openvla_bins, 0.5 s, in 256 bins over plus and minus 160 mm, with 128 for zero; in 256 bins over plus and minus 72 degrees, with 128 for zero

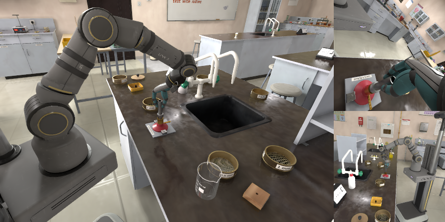R -29 -26 766, -2 85 52, -87 -27 42, 12, tips 11 27 104, 20 50 105, 5 52 105. Camera 503, 2 -85 -52

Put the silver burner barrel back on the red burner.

128 128 129 127 172 155 0 129 129 127 128 128 128 128 128 128
